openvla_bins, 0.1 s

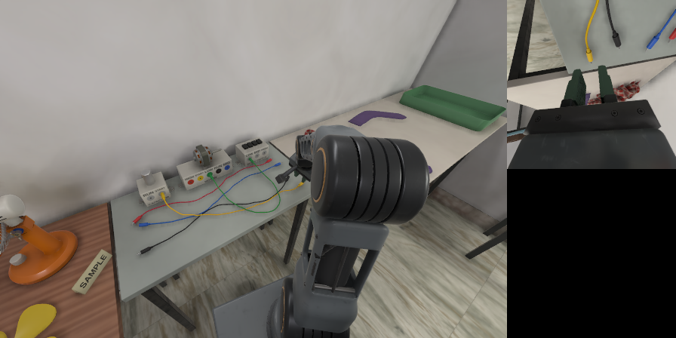R 181 22 722, 12 45 88, -68 -62 40, 24. Base. Camera 589, 0 -73 -68

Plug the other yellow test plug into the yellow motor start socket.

128 128 128 128 128 128 65 128 128 128
